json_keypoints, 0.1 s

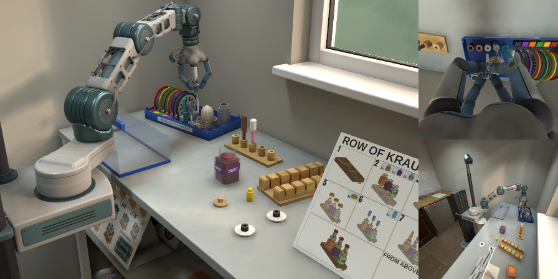R 688 286 189, 12 2 -99, 56 82 8, 20, tips 0 -19 156, 17 0 157, 0 19 157, -19 0 157. Base. Camera -302 -1128 701, 55 74 -39, 80 -60 -1
{"arm": {"points": [674.0, 284.1, 308.5, 677.1, 269.7, 187.7, 699.4, 302.3, 191.0], "thumb": [0.0, -19.3, 156.5], "index": [16.6, 0.0, 156.7], "middle": [0.0, 19.4, 156.9], "ring": [-19.3, 0.0, 156.7]}, "base": [0.0, 0.0, 0.000]}

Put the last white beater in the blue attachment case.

{"arm": {"points": [675.2, 283.2, 303.4, 681.9, 275.3, 183.2, 695.5, 295.3, 185.1], "thumb": [-1.0, -11.2, 152.5], "index": [13.1, 1.0, 154.9], "middle": [-5.0, 3.3, 148.9], "ring": [-3.4, 1.0, 148.8]}}
